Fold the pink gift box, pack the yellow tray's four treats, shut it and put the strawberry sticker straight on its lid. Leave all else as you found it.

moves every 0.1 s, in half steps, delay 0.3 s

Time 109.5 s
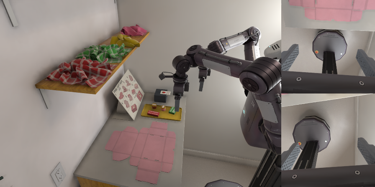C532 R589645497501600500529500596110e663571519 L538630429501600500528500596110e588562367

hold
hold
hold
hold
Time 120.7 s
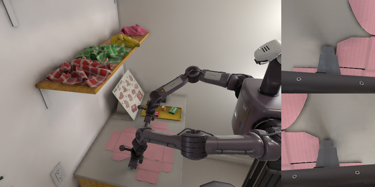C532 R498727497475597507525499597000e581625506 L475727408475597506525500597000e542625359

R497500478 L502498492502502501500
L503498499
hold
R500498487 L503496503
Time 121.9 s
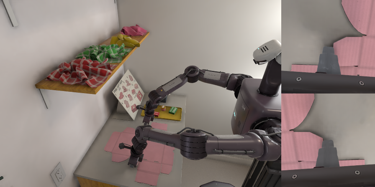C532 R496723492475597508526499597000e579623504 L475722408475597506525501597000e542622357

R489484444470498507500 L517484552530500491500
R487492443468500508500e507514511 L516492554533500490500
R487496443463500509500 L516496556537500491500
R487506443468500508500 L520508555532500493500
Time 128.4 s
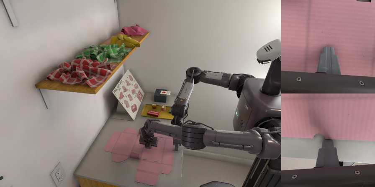C532 R546727438500599486518514597000e580626504 L504726445508593535597502474000e543626370

R482492505514504549500e506502515
R480486504515502551500e506516506
R480480504514500549500e508530507
R484476503506500533500e512524514
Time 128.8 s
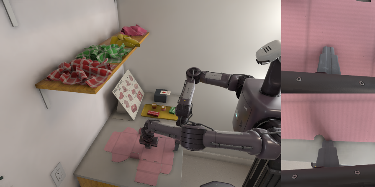C532 R545727438482598492517512598000e581628506 L504726445507593535597502474000e543626369

R489474503496500518500e519512525
R486472504490498505500
R484476505487496496500
R477478505485496489500
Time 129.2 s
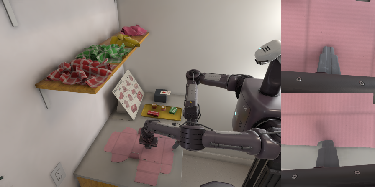C532 R541722439454589498514510598000e582632509 L503726445507593535597502474000e543625369

R476480509483494482500
R474480517477498480500
R470480526475506481500
R466484533473510485500
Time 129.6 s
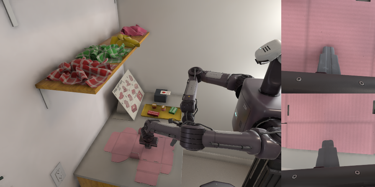C532 R537717440458590487513520597000e588631515 L503726445507593535597502474000e543625369

R463490536477512488500
R465502537485506489500
R467514536493498489500e495500496
R469522532495496488500e482498486
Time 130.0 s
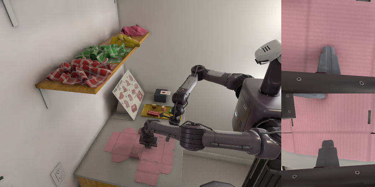C532 R530713446469591471521536591000e594631522 L503726445507593535597502474000e543625369

R470528526497494489500 L513536492
R475532517497494489500 L511536493
R483536507497496489500
R486536504499496489500 L508536494
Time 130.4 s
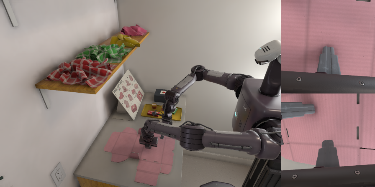C532 R523717454478591466524539589000e595631522 L503726445507593535597502474000e543625369

R491534503499496491500 L506536494
R496530501
R500524500
R500520500
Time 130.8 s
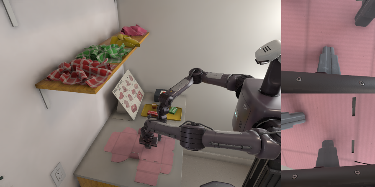C532 R519724456487592464523538589000e589634517 L503726445508593535597501474000e543625369

R502524501
hold
hold
hold
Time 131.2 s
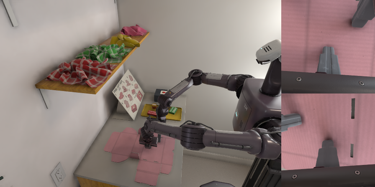C532 R519726456488592463523539589000e588635515 L503726445508593535597502474000e543626370

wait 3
R500516500
R500506500
R500490500502502501500
R505470497502504507500
R515450492504506514500e529476533
R527446488505506516500e531476533
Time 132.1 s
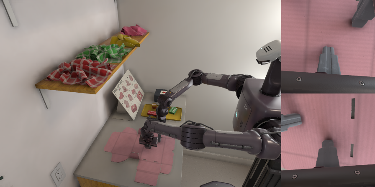C532 R519726456488592463523539589000e588636515 L503726445508593535597501474000e543626370

R536458472505506516500e527486526
R538466460504508514500e518488516
R531454474501504509500
R521440499
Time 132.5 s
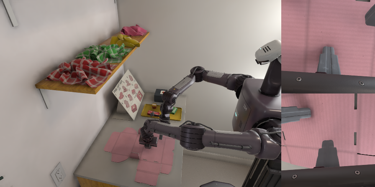C532 R523717454479592466523539589000e594632521 L503726445508593535597501474000e543626370

R510458508500500500500
hold
hold
hold
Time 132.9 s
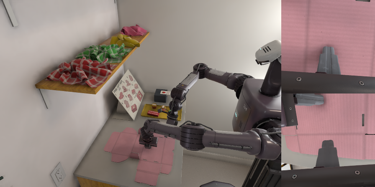C532 R530706449471590468523539589000e599628526 L503726445508593535597501474000e543626370

hold
hold
R496502501
R494504500
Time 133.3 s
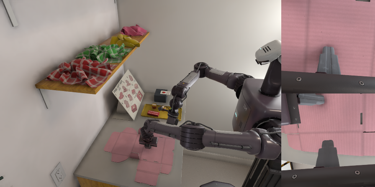C532 R531705450471590468523539589000e599627526 L503726445508593535597501474000e543626370

R494504500
hold
hold
R514492488504496493500 L506504494
R531488474511492485500 L506474496
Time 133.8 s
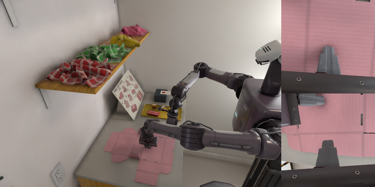C532 R530705450471590468523539589000e599627526 L503726445508593535597501474000e543626370

R547514460518490478500 L502452501
R562550453521488475500e439500442 L500450500499498502500
R563572455521486475500e438514433 L503492499
R549578466518488478500e449526437 L503534499
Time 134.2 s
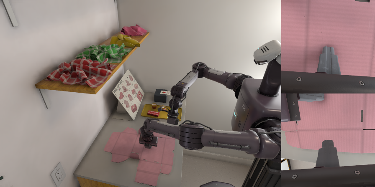C532 R533704448477593471523534591000e596626523 L504725445509594533597500474000e543624369

R528574480511494487500e466532455 L501542498e500528519
R513562492504498495500e485530476 L500528500
R505540497 L502516501
R503522499 L506518496
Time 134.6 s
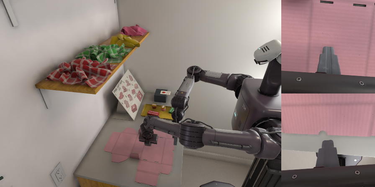C532 R545718439496599484518516597000e583628510 L503723445508594533597500475000e543623369

R493510502 L504524495
R484510505 L504532493
R477512507 L507534492
R472510508 L511534491
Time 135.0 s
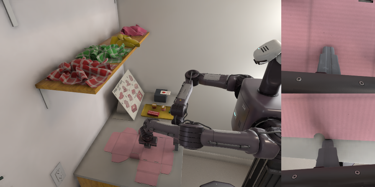C532 R546727438499599486518514597000e582632507 L503726445508594533597501475000e543625370

R472500508
R479490506
R491488503 L509534492
R505494497 L511536493
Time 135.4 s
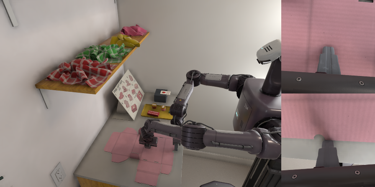C532 R545727438500599486517514597000e581633506 L503726445506594535597503475000e543626370

R508506496
R507514498 L508534494497500497500
R502510501
hold
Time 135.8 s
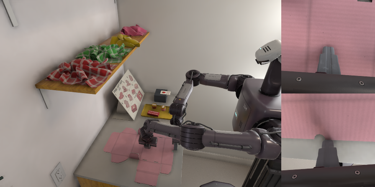C532 R545726438499599486518514597000e581632507 L502726445507594535597502475000e543626370

hold
R492508504
R484510505501498498500
R477512507 L511534493
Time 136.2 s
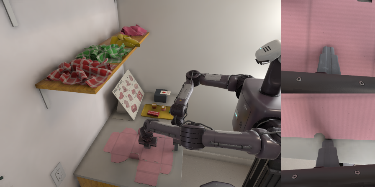C532 R546727438498599486518514597000e581633507 L502726445507594535597502475000e543626370

R470514507501500503500 L515534492
R472510508503502511500 L517534493
R475506507505504523500 L520534492
R477500505508504539500e510490516
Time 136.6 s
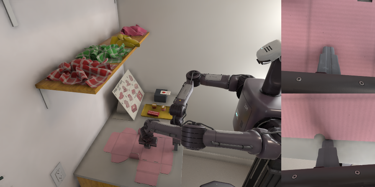C532 R545727438500599486517514598000e581633506 L502726445506594535597503475000e543626370

R477496507512504552500
R475490507514502555500
R472482508514502549500 L520536492
R471474505505502535500e511512512
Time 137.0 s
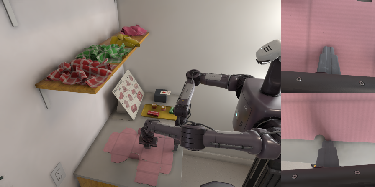C532 R545727438487599490515512598000e582632507 L502726445506593535597503475000e543626369

R468470507497502522500e519510525
R466468508490500511500e524496531
R465470510489498503500
R467474510486496491500
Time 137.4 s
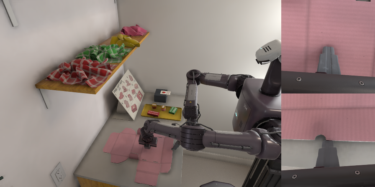C532 R542724438456590496512510599000e583633509 L502726445506593535597503476000e543626369

R467478510482496484500
R464478520479500481500
R463478530476506482500
R460482538475512486500
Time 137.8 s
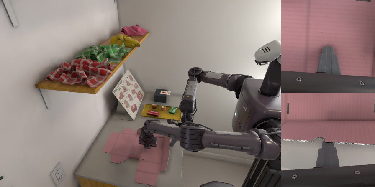C532 R537718440460590486511520597000e588632516 L502726445506593535597503476000e543626369

R459488541476514490500
R459496541482508490500e511498510
R462508540491500489500
R462518534497496491500
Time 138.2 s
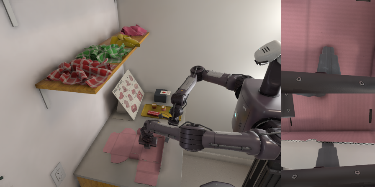C532 R529714446471591472519535592000e593631521 L502726445506593535597503476000e543626369

R466528527497494489500 L519534494
R472534516497494489500 L517534493
R477538512497496489500 L515534494
R482546511499498491500 L512534495
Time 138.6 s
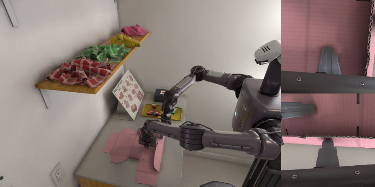C532 R522717454479591466522539590000e594631521 L502726445506594535597503476000e543625369

R484556511501498492500
R488560511
R491566510
R493570508
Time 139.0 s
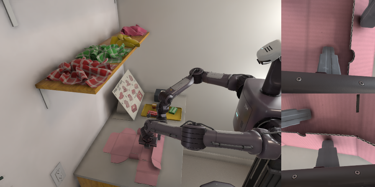C532 R519720454487591461521541589000e589633516 L502726445505594535597504475000e543626370

R498564508 L512534495
hold
hold
hold
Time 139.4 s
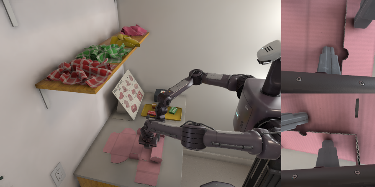C532 R518723455487591461520541589000e588635515 L502726445506594535597503475000e543626370

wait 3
R500548506
R498538506
R500520506506504496500
R503500505506504502500e506490508
R515480501506506508500e518482523
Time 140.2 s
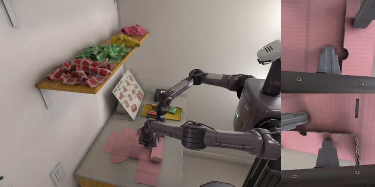C532 R518723455486591461520541589000e588635515 L502726445506594535597503475000e543627370

R528460492506508515500
R540460475505508516500
R542464461504508514500
R533450475503504509500
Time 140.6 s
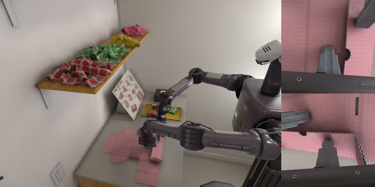C532 R519721454483592464521539589000e590633518 L502726445507593535597501475000e543626370

R521438499
R511460506
R504488501
R500500500
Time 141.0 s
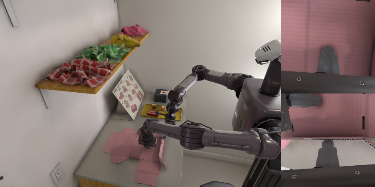C532 R527711449471590468522539590000e597630524 L502726445507594534597502475000e543626370

hold
hold
R521498513520464502500e493474496 L510532495
R543496529541426505500e490454492 L510530495
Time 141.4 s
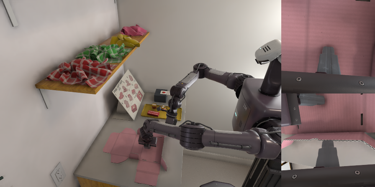C532 R529705450471590468522539590000e598628525 L502726445507594534597502475000e543626370

R548494533548414507500e487452487 L510526495
R546500532548416507500e486460485 L510524495
R537528529540430507500e487478487
R528558524530448504500e485506489
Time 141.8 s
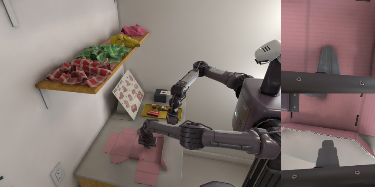C532 R534704453477594475495525597000e597623525 L502726445507594534597501475000e543626370

R513576517516472501500e484530491
R499576515e489536494
R493550534e510520509
R488516555
